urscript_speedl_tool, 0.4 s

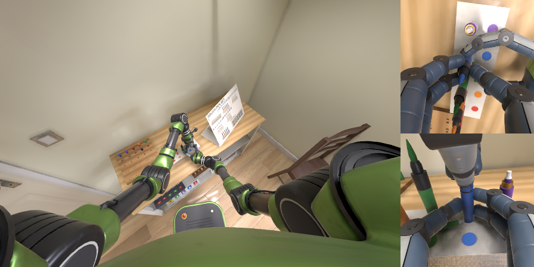R -88 874 452, -59 10 80, 81 -1 59, 8, tips 0 -12 144, 12 13 146, -12 13 146. L -88 828 454, -6 99 14, 61 15 -78, 3, tips 0 10 145, 12 -12 146, -12 -8 146. Base. Camera 939, 0 84 54, 100 0 0

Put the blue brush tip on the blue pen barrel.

speedl(in_tool([0.000, 0.000, 0.000, 0.00, 0.00, 0.00]), a=5) # right
rq_move(255) # right
set_thumb([0.000, 0.000, 0.000]) # right
set_index([0.000, 0.000, 0.000]) # right
set_middle([0.000, 0.000, 0.000]) # right
speedl(in_tool([0.002, -0.006, -0.001, -0.03, -0.13, -0.11]), a=5) # left
rq_move(255) # left
set_thumb([0.000, 0.021, 0.007]) # left
set_index([0.000, -0.027, 0.011]) # left
set_middle([0.000, -0.015, 0.007]) # left
set_base([0.000, 0.000, 0.000])
